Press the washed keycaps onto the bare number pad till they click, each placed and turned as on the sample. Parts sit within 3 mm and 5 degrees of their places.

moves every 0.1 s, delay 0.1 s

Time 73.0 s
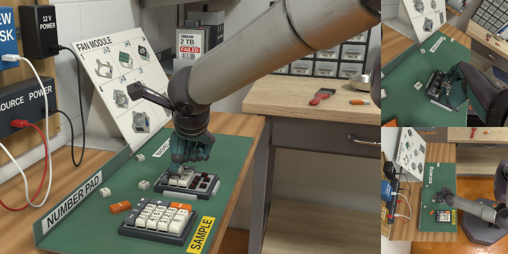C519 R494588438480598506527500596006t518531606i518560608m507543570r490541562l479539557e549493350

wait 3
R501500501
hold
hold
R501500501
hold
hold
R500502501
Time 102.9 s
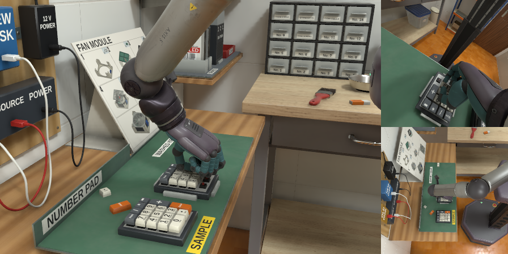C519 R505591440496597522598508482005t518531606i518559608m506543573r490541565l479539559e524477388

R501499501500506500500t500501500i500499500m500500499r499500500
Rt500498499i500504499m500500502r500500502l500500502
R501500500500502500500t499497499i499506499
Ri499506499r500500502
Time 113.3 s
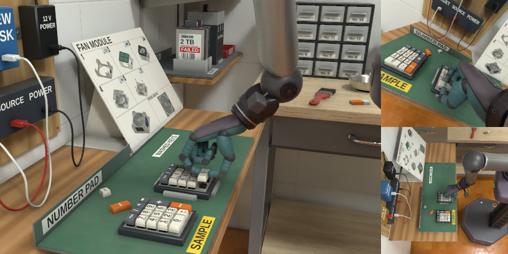C519 R507589431486597482405491528006t518530606i518560608m506543570r490540563l479540557e524458415

hold
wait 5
R501502500
R500505500500501500500
R500507500
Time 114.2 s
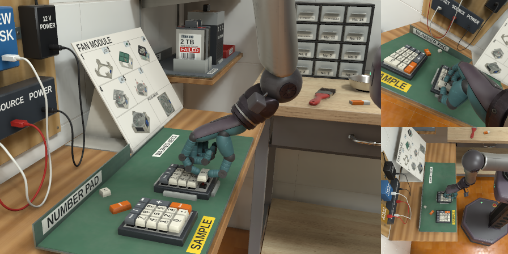C519 R506589432486597482405491528006t518530606i518560608m506543570r490540563l479540557e524459415

R501507500t500501500m500500499r500500499l500500499
Rt500501500i500499500m500500499l500500499
R501502500t500499500i500501500m500500501r500500501l500500501
Rt500496501i500504500m500500501r500500501l500500501
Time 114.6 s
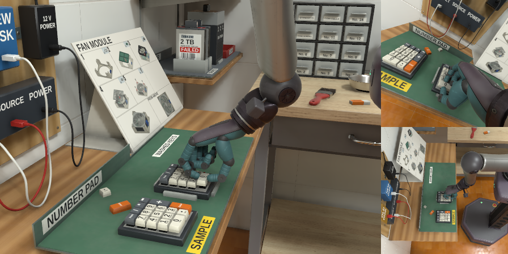C519 R506591431486597482405491529006t518531607i518560608m506543570r490540562l479540556e523461415

Rt500495501
Rt500498500
Rt500501499i499502500
hold
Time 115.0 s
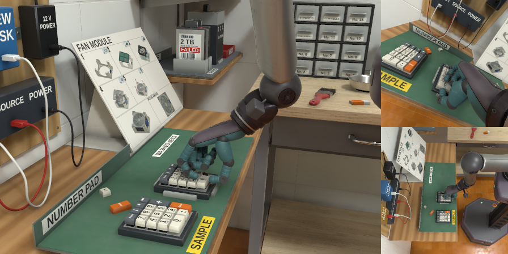C519 R506591431486597483405491529011t518528607i518563608m506543571r490540563l479540557e523461415

Ri499502500
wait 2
R501496501
R503493501501500498500i500500501
R510493500508499485500i500502500
R518496499514499472500i500501500m500500502r500500501l500500501
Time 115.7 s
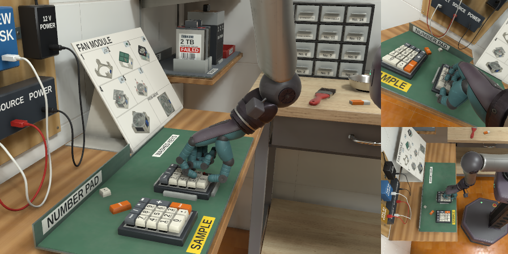C519 R506591431486598483405492529011t518528606i517565608m506543571r490540563l479540557e523460415

R518499498513499473500m500500503r500500502
R513503499509500482500
R509510500r500500502l500500501
R507516500
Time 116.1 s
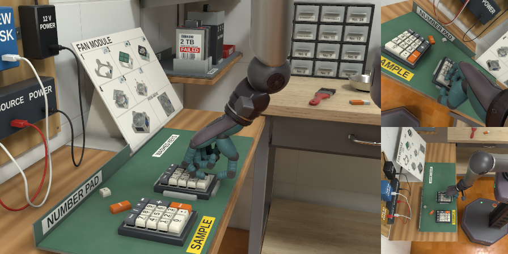C519 R511590431509599494405510529011t518528606i517566608m506543573r490540565l478540558e529451406

R507516500l500499501
R508514499
Ri499503505
Ri499504506l501500500
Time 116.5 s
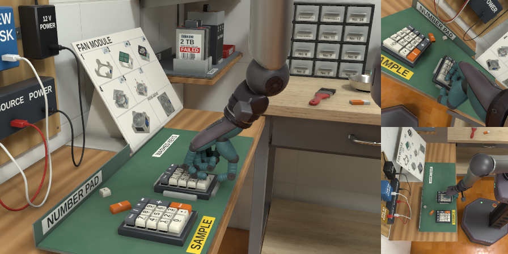C519 R511591432510599496405511529010t518528606i518563604m506543574r490540566l478539559e528453404

Ri498504507
Ri498505508
R507511499t500498500i498507508
R505502500i498508509
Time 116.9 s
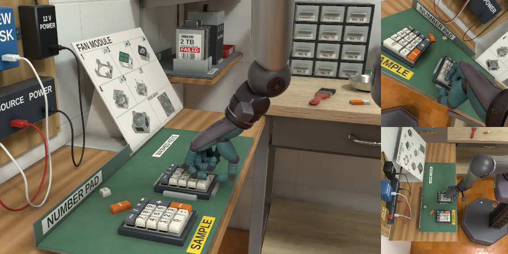C519 R511591432510599497405510529010t518528606i518563604m506543574r490540566l479539559e528454403

R502492501499501496500i497509509m500500501e507487502
R496486501499507497500i497509509e511482500
R486484501498515499500i498509506e513482494
R471484501497528501500e513486483
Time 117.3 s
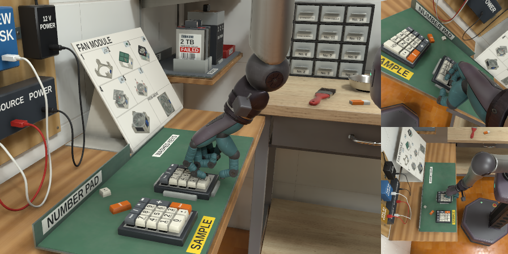C519 R512589432512599496406513531014t518526606i517568611m506543574r490540566l479539559e530451404

R459487500496540503500i501498497
R450491499496550504500i501495495
R446495498497555505500i501495495
R444498496497556507500i501497497
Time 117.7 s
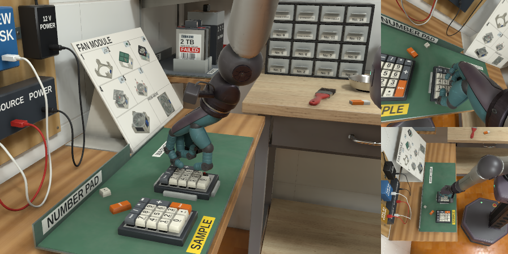C519 R498585432506599488428513568015t518526606i517569610m506543574r490540566l479539559e533448396

R443498494498556508500
R442498493499556508500e514578423
R442499492501556508500
R443504493502556507500
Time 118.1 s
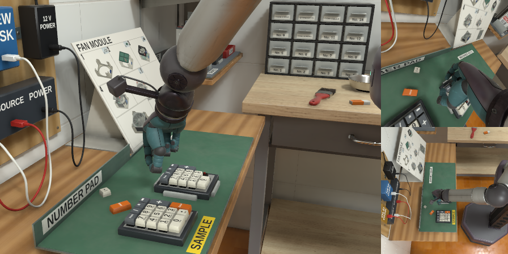C519 R482585431492599486473511596014t518526606i517568608m506543574r490540566l479539559e537465371

R446512494503554507500
R456522495503545505500
R469530496503534504500
R483530498502520502500
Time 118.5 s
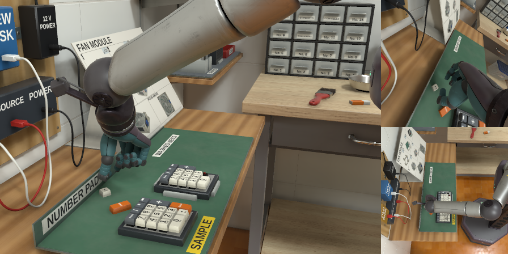C519 R462589430479598498534509594014t518526606i517568608m506543574r490540566l479539559e534491365

R493526499
R499516500
hold
hold
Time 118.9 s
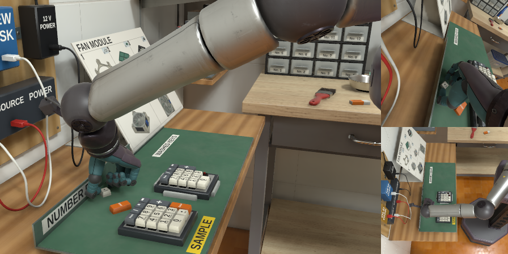C519 R458597429478598503545508589014t518526606i517568608m506543574r490540566l479539559e531502370

hold
hold
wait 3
Rt500504500i500495500
hold
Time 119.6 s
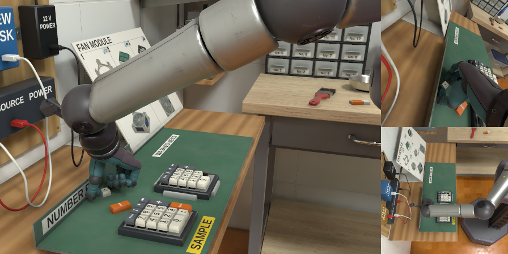C519 R459597429478597502545508589014t518526606i517567608m506543574r490540566l479539559e531503370

Ri500495500
Rt500502500i501495500
Rt500502500i501495500
Rt500498500i501495500
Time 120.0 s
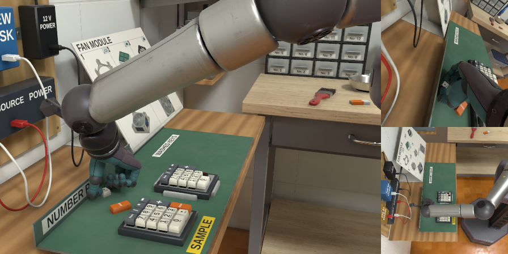C519 R459597429478597502545508589007t518531606i518561608m506543574r490540566l479539559e531502370

Rt500499500i500499500
Rt500501499i500499499m500500498r500500498l500500499
R501498500m500500497r500500497l500500498
R501495500t500502499i500498499
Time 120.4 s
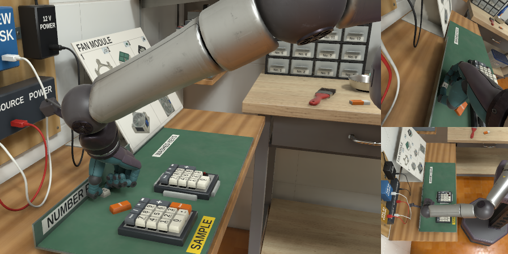C519 R459597429478597502545508589006t517530606i518559608m506543574r490540565l479539559e531502370

R506486502m500500497r500501498l500500498
R516474504500498500500
R533466507500495500500
R554466510500491500500
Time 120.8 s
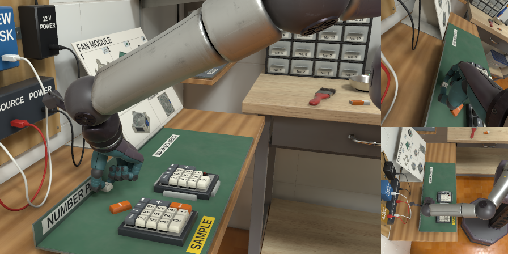C519 R461593430478597502545508589006t518531606i518559608m507543570r490541563l479539556e532500369

R571474514500488500500e531455467
R581485516500487500500
R585495518500486500500
R586503518500486500500
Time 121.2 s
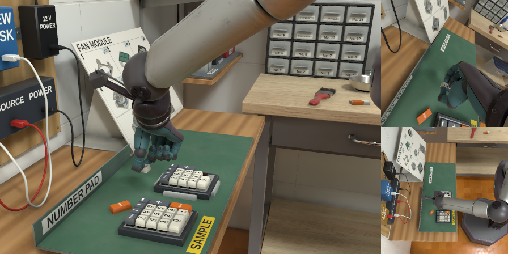C519 R481585434477597499533509594006t518531606i518559608m507543570r490541563l479539556e540485359

R578508517501488499500
R563510513501490499500
R542509509
R523506505500496500500
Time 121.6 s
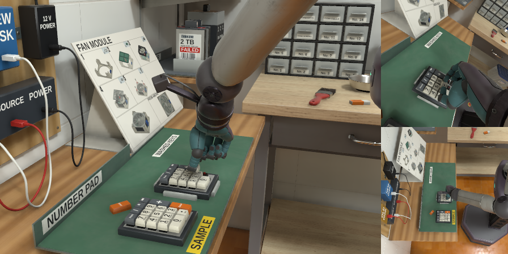C519 R503587438478597496521509597006t518531606i518559608m507543570r490541563l479539556e544473359

hold
R505500501
R502499500
hold
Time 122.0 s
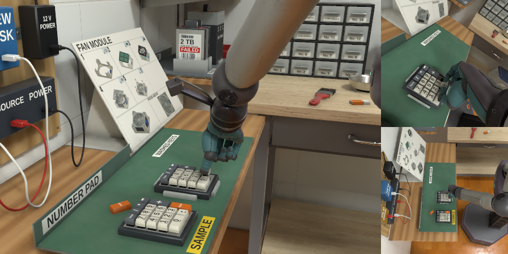C519 R508589439478597495518509598006t518531606i518559608m507543570r490541563l479539556e542471361

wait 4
R502501501500502500500
R503503501500504500500
R502505501500504500500
R502506500t500501500r500500499
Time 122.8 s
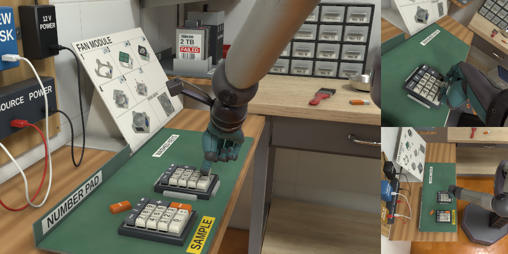C519 R508589439478597496519509598006t518531606i518559608m507543570r490541563l479539556e543471360

Rt500501500i500499500r500500499
Rt500499500i500501500r500500501
Rt500496501i500503500r500500501
R501500501t500495500i500504500
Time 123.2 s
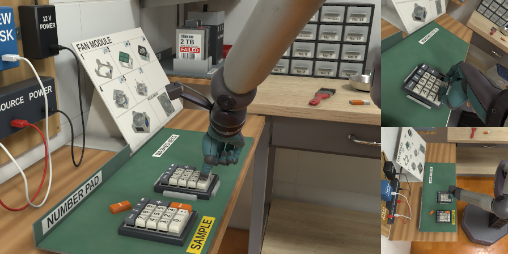C519 R509591439478597496522509597006t518531607i518560608m507543570r490541562l479539556e543474360

Rt500499500i499505500m500500502r500500501l500500501
Rm500500503r500500502l500500502
Rm500500503
Rm500500502l500500502
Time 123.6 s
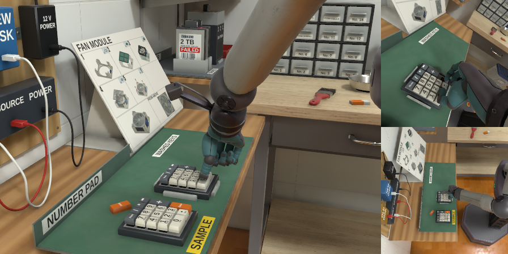C519 R509591439478598496522509597011t518528607i517565608m507543572r491541564l479539557e542474360

Rr500499501
Rm500500501
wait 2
R502496500
R502493499499500498500
R501493490495499490500
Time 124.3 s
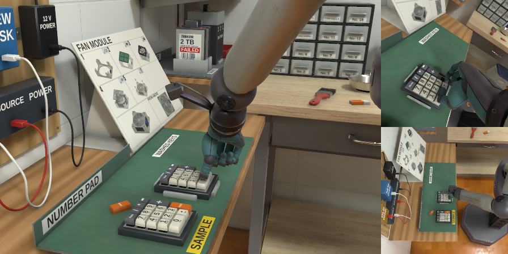C519 R509591439478598496522509597011t518529607i517565608m507543574r491540565l478539559e542474360

R500496482490498481500
R500500482491498482500
R500504488
R501510493
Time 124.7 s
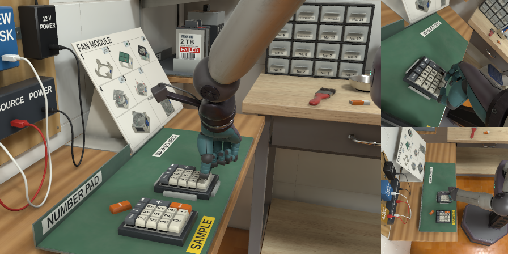C519 R509590434494599488522513597011t518529607i517565608m507543574r491540565l478539559e542471362

R501515495499500498500
R501515495499500499500
R501513496i499504503
Ri499505505
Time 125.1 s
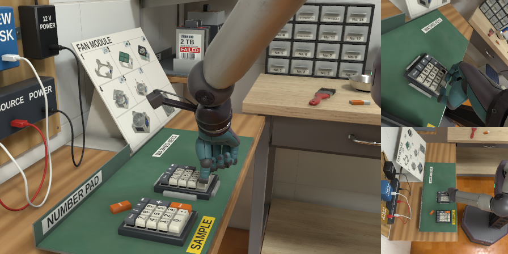C519 R509591433497599488522512597009t518529607i518562603m507543574r491540565l478539559e541473362

Rt500499500i499506506
Ri498507507
Ri498507508
R501509497t499497500i497510508
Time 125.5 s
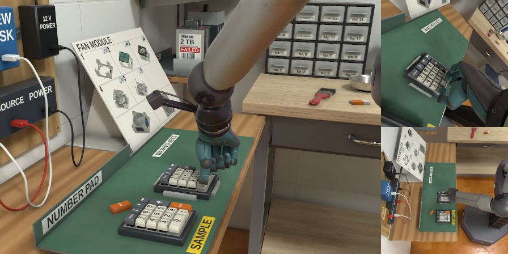C519 R509592433497599489522512597010t518528606i518563603m507543574r491540565l478539559e541473361

R502500499t499498500i497511509
R501490501i497512510
R494487499499497500500i497512509
R485488495501495500500i498511506
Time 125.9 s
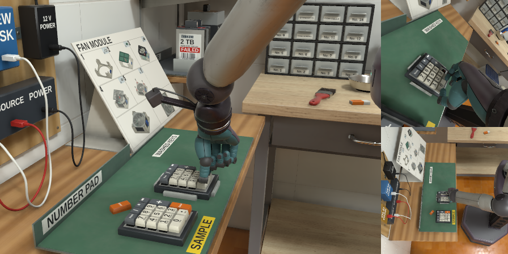C519 R509590432497599488522513597014t517526606i517567610m507543574r491540565l478539559e542472361

R467491486505490501500
R451493477508486502500i501497498
R439495471510482504500i501493495
R434498468511480504500i502492495
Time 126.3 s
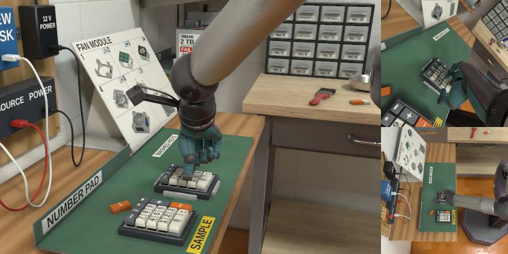C519 R498587428497600493511507599017t517526606i516574612m507543574r491540565l478539559e545473358

R434504468511480505500
R436511469510480505500
R447519474508484505500i500499499
R461525481506487504500
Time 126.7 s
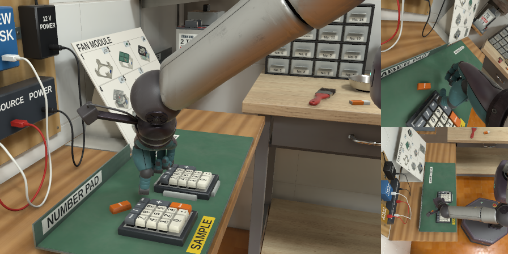C519 R477589419493600504489496599014t517526606i518568608m507543574r491540565l478539559e548486352

R477525489
R490521495
R497514498
hold
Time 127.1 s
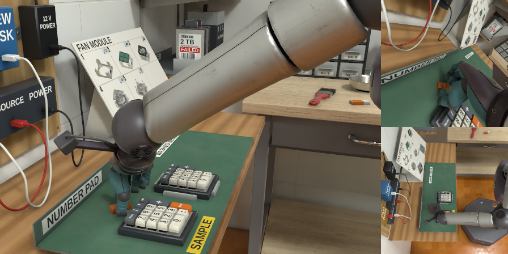C519 R468596415491599507481491598014t517526606i517567607m507543574r491540565l478539559e547497352

hold
hold
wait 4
Rt501505500i501495500
hold
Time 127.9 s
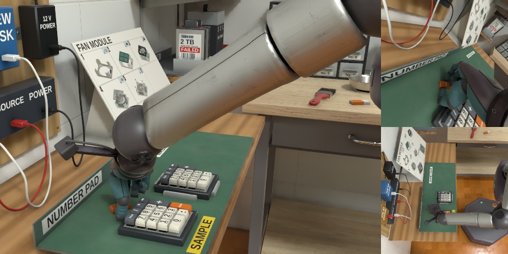C519 R468598415490599507481491598014t517526606i517567607m507543574r491540565l478539559e547498352

hold
Ri500495500
Rt500501500i500495500
Rt500498500
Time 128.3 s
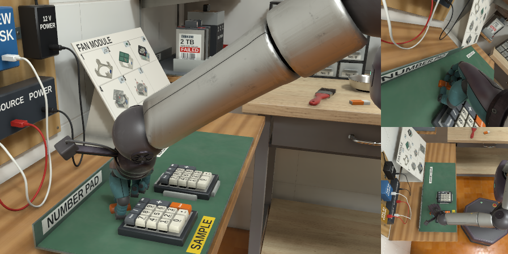C519 R468597415490599507481491598006t518531606i518561608m507543574r491540565l478539559e547498352

Rt500500499i500499499m500500499
Rm500500498r499500498l501500499
R501498501t500503499i500499499m500500497l501500498
R501495501r500500498
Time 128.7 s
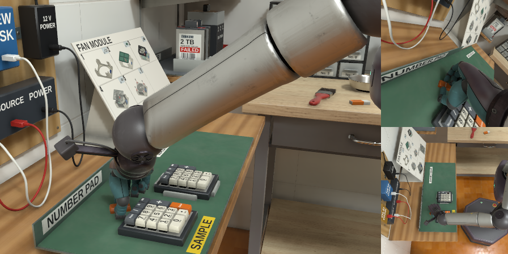C519 R468598415490599507481491598006t518530606i518560607m507543573r490540565l479539559e547498352

R503484502500496500500m500500498r500501498l500500498
R506469504500490501500e509472493
R512460508500480501500
R520461515500467500500
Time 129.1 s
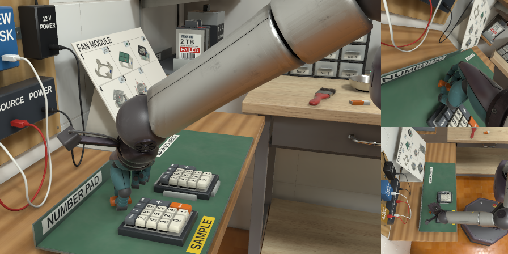C519 R469592416490599506475491596005t518531606i518560608m507543570r490541562l479539556e547495351

R526470519500457500500
R530482522501450500500
R531491522501447500500e461426576
R530496520500445501500e457444588
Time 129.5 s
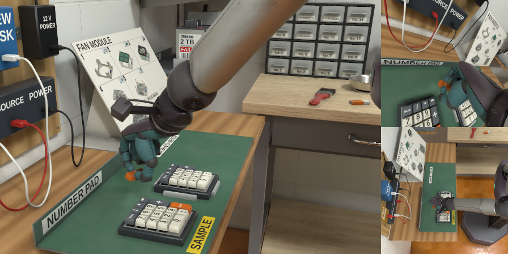C519 R476583422489599502436491576005t518532606i518560608m507543570r490541562l479539556e545472358

R529497517499445501500e460463589
R529498516498445501500e465479584
R530499517498445500500e470492577
R531500518498445500500e474502569
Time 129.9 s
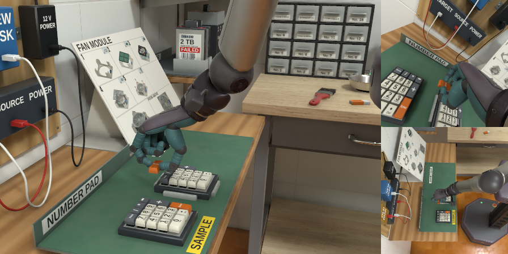C519 R485583428489599496404491526005t518532606i518560608m507543570r490541562l479539556e533457384

R532500520498445499500e478510561
R532500521498445499500e481516553
R532500522499445499500e483521545
R531501523499445499500e485524537
